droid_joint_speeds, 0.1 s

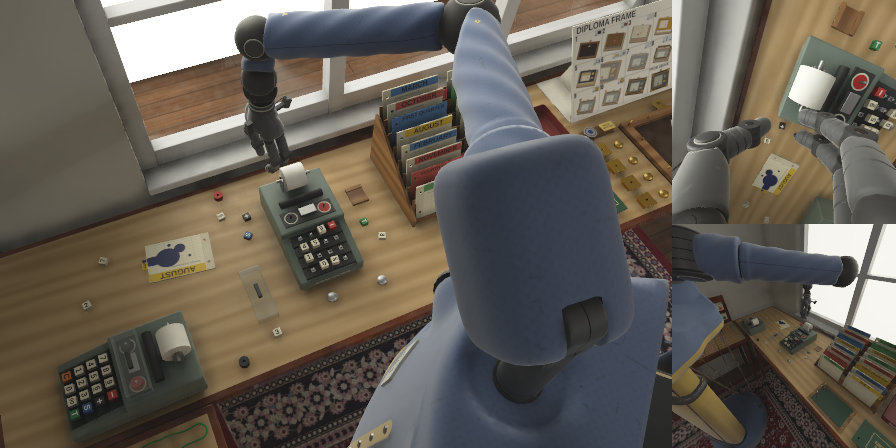R joints 64 68 -76 95 -81 -10 -43, 679 -583 202, 0 0 -100, -92 38 0, 34, tips 0 -28 177, 15 28 178, -15 28 178. Torso joints 906. Base. Camera 140 209 1357, 21 -50 -84, -90 -44 3

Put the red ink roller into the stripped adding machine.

[0.09, -0.50, -0.11, -0.59, 0.08, -0.11, -1.45, 0.80, 0.000, -0.035, 0.008, 0.000, 0.025, 0.008, 0.000, 0.015, 0.008, 0.000, 0.000, 0.000, 0.00]
